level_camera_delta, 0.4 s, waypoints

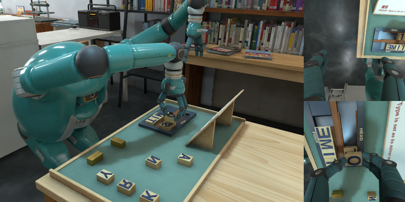R 80 430 890, 0 100 -1, 83 -1 -56, 35, tips 0 -27 145, 12 25 146, -12 25 147. L 185 269 1158, 0 100 0, -55 0 -83, 126, tips 0 75 145, 12 -74 147, -12 -74 147. Base. Camera 1242, 1 39 92, 100 -1 0

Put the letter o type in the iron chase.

R514504538500499499485t500516495i500488496m500487496 L500500499500500500500 B500500500
